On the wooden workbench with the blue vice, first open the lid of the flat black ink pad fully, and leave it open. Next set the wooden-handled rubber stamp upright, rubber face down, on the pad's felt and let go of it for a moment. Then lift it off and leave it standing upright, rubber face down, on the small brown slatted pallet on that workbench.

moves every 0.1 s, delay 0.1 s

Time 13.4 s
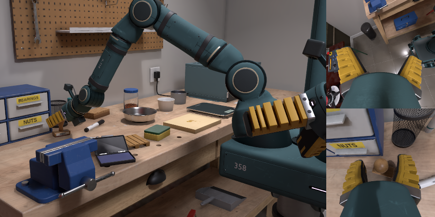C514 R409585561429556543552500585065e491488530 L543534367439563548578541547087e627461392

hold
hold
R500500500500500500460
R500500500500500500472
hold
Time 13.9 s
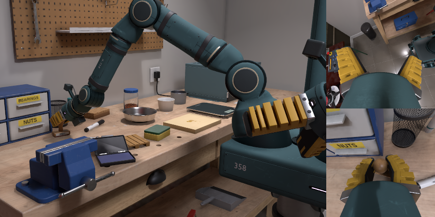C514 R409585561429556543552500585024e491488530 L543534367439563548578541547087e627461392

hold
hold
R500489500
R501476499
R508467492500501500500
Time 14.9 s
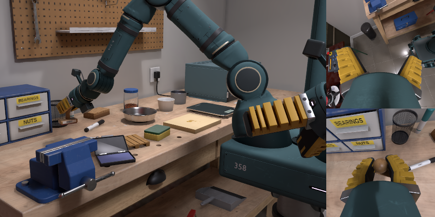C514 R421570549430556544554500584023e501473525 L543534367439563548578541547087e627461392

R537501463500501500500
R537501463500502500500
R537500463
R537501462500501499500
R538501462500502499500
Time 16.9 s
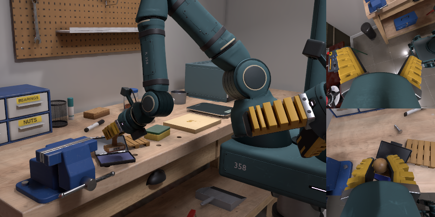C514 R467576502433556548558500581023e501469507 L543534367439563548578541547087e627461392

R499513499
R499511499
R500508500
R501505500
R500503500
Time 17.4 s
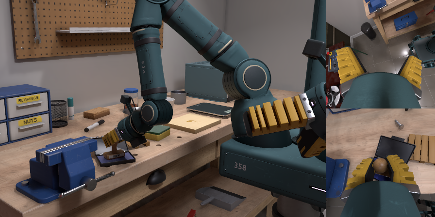C514 R467582502433556549559500581023e496474505 L543534367439563548578541547087e627461392

hold
hold
R500500500
hold
hold
hold
R500500500500500500533
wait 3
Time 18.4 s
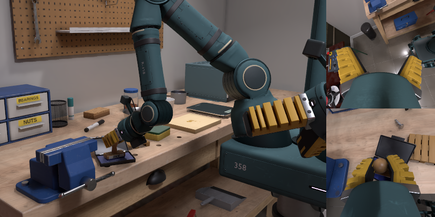C514 R467582502433556549559500581024e495475505 L543534367439563548578541547087e627461392

hold
hold
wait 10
R500500500500500500460
R500500500500500500460
R500500500500500500460
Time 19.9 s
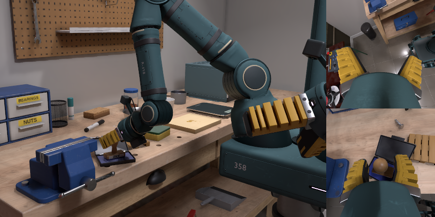C514 R467582502433556549559500581055e495475505 L543534367439563548578541547087e627461392

hold
R500500500500500500463
hold
hold
hold
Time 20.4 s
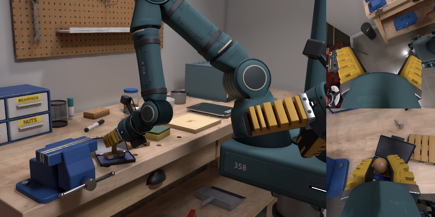C514 R467582502433556548559500581024e495475505 L543534367439563548578541547087e627461392

hold
hold
R500489500500502500500
R501476502500505500500
R503466510500510500500
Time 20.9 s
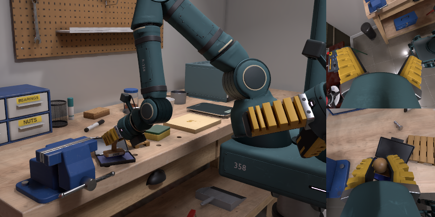C514 R467579502434556550560500580024e497473505 L542534367439563548578541547087e627461392

R505464522500514500500
R508473536500516500500
R511487548500517500500
R512497552500516500500
R512501552500516500500
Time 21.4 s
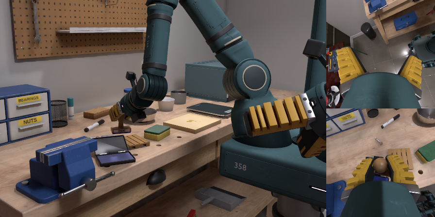C514 R471566519449557565579501561024e512460513 L543534367439563548578541547087e627461392

R512507549501516500500
R510513542501515500500
R506518523500510500500
R502519508500506500500
R500513500500503500500
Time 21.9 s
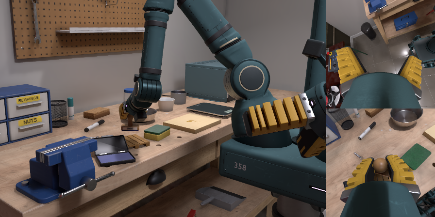C514 R476572539467556575592500540024e510463518 L543534367439563548578541547087e627461392

hold
R500500500
hold
hold
hold
R500506499
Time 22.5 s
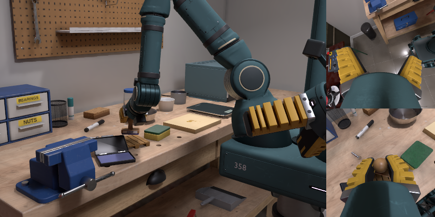C514 R476574539468556576592500539024e507465518 L543534367439563548578541547087e627461392

R500511498
R499513499
R499511499
R500508499
R500506499
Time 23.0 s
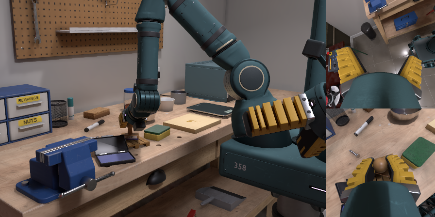C514 R476579539468556576592500539024e502469517 L543534367439563548578541547087e627461392

R500503500
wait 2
R500501500500500500540
R500501500500500500540
R500501500500500500540
R500501500500500500540
R500501500500500500540
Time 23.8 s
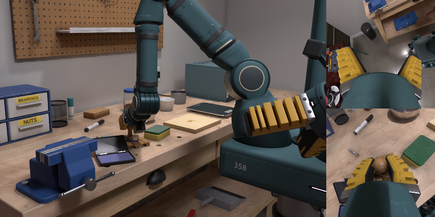C514 R476581538468556576592500539024e501470516 L543534367439563548578541547087e627461392

R500500500500500500529
R500500500
hold
hold
hold
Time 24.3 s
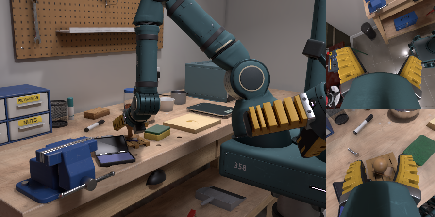C514 R476581538468556576592500539067e501471516 L543534367439563548578541547087e627461392

R502491496498500499521
R504481493497500499500
R505471490496500498500
R505465490495500497500
R504462490494500498500
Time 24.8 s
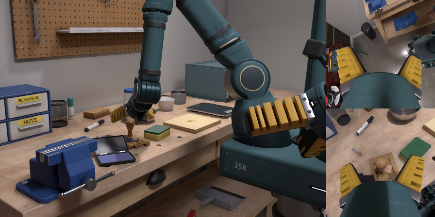C514 R477571535469561573592500539087e509463517 L543534367439563548578541547087e627461392

R504464492494500498500
R503470494496500498500
R501480496498500499500
R500491498499501499500
R499497499
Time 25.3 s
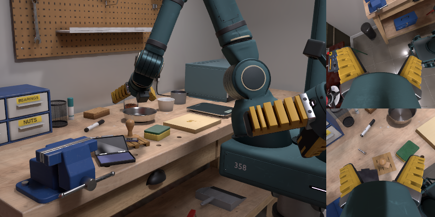C514 R479556531471567568592501539087e531452521 L543534367439563548578541547087e627461392

R500500500500500500500
R500500500
hold
hold
hold
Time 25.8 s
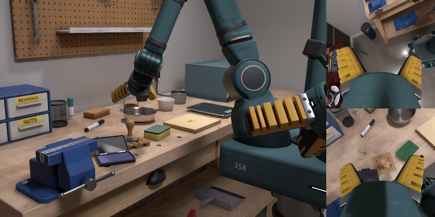C514 R479556531471567568592500539087e532451521 L543534367439563548578541547087e627461392

hold
hold
hold
hold
hold
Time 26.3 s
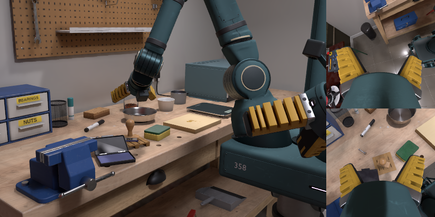C514 R479556531471567568592500539087e532451521 L543534367439563548578541547087e627461392

done
